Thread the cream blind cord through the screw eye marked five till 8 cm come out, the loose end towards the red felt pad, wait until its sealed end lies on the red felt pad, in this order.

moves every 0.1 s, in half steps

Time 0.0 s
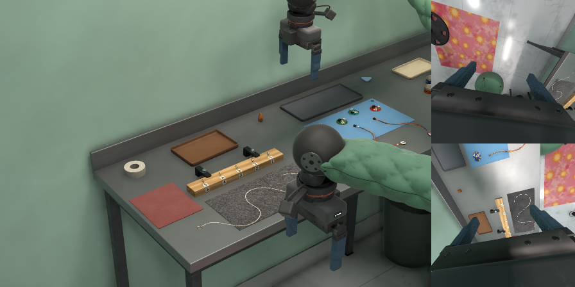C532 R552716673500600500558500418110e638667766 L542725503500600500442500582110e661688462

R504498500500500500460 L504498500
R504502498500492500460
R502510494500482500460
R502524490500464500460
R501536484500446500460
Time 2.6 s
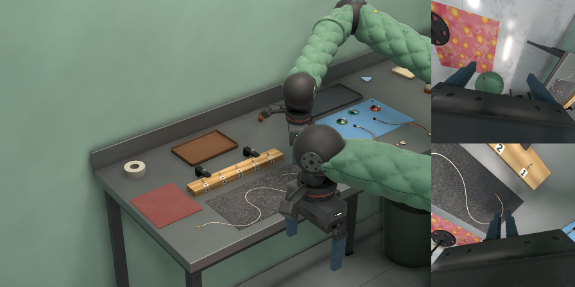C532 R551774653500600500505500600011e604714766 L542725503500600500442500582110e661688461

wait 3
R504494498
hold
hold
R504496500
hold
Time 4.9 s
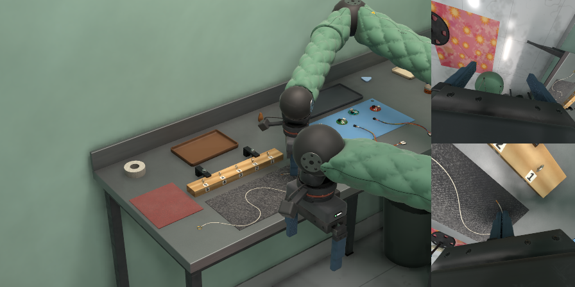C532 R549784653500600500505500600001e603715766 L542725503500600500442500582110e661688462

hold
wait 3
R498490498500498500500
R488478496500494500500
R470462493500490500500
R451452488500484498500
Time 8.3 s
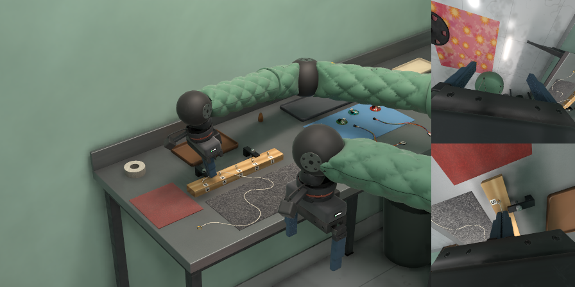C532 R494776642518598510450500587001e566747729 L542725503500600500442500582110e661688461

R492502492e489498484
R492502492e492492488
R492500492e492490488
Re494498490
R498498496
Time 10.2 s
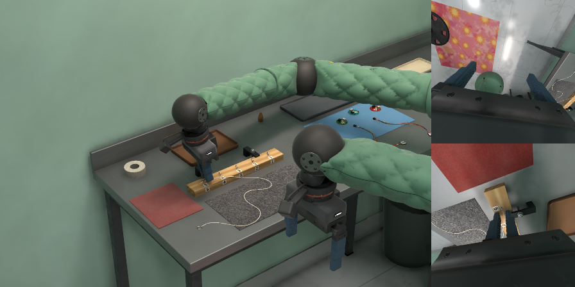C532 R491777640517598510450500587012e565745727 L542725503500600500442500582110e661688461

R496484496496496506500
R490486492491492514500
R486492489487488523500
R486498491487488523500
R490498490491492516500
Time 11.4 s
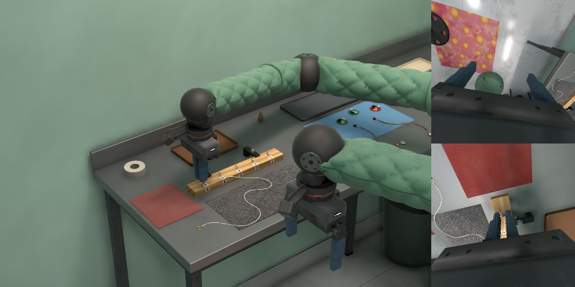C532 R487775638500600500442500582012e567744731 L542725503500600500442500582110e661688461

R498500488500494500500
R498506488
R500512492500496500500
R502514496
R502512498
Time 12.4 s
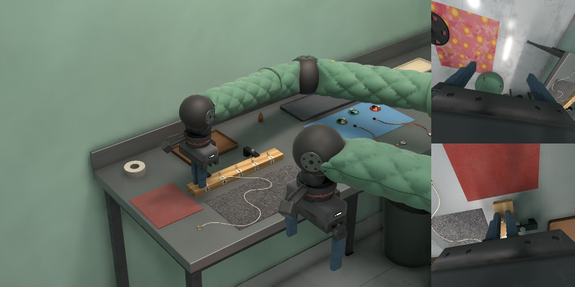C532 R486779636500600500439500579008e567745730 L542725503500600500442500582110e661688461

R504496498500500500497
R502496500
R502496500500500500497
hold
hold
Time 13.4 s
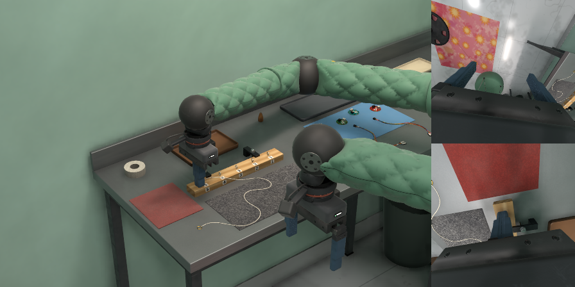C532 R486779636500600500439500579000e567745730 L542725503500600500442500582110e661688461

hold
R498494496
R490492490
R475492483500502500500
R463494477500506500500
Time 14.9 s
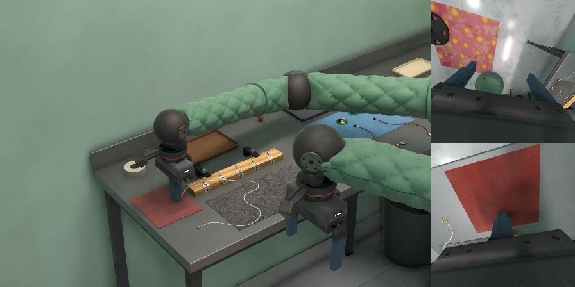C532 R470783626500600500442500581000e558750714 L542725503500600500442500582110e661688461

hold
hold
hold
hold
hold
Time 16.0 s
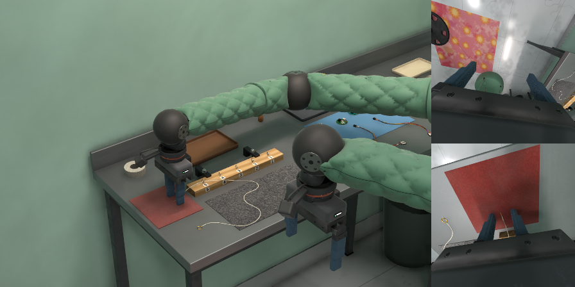C532 R470783626500600500442500581034e558750714 L542725503500600500442500582110e661688461

R504492500500502500540
R504482500500502500540
R506464504500500500540
R512442510500500500536e496482498
R521424517e502476510
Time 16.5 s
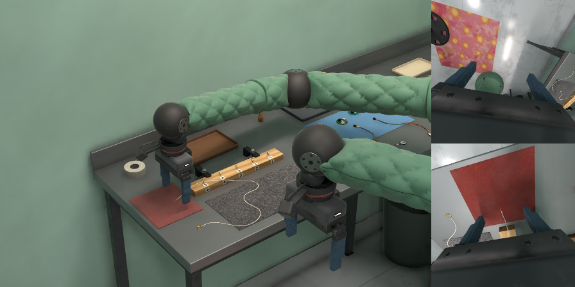C532 R471777627500600500442500582095e558747714 L542725503500600500442500582110e661688461

R533418529
R544420538
R546428544
R540442536
R531458529
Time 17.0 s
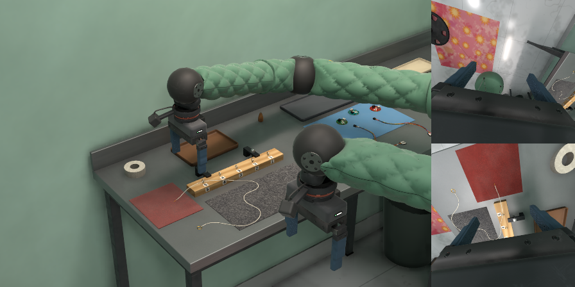C532 R480759636500600500443500582110e562741724 L542725503500600500442500582110e661688461

R521472517
hold
hold
hold
hold
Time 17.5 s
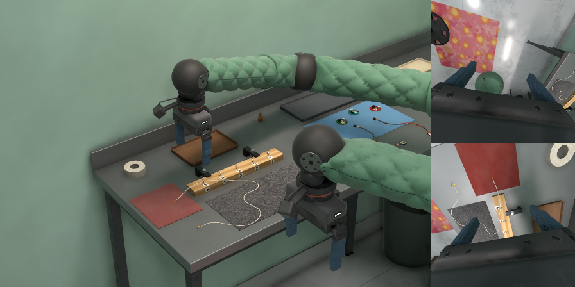C532 R482756638500600500443500582110e564740726 L542725503500600500442500582110e661688461

hold
hold
hold
hold
hold
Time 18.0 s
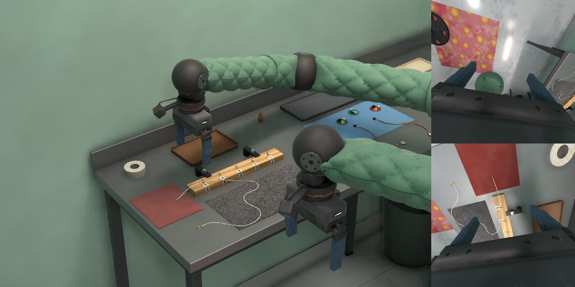C532 R482756638500600500443500582110e564740726 L542725503500600500442500582110e661688461

hold
hold
hold
hold
hold
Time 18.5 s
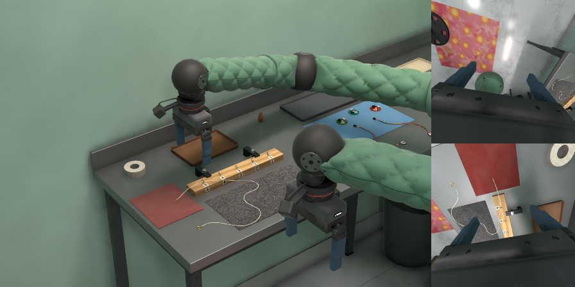C532 R482756638500600500443500582110e564740726 L542725503500600500442500582110e661688461

hold
hold
hold
hold
hold
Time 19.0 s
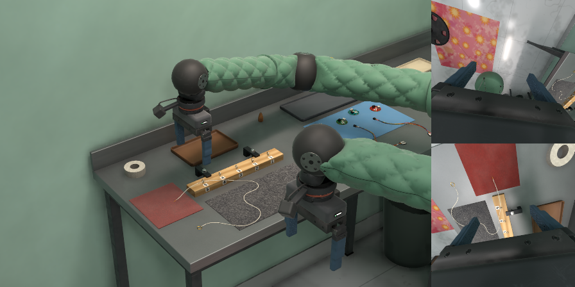C532 R482756638500600500443500582110e564740726 L542725503500600500442500582110e661688461

done
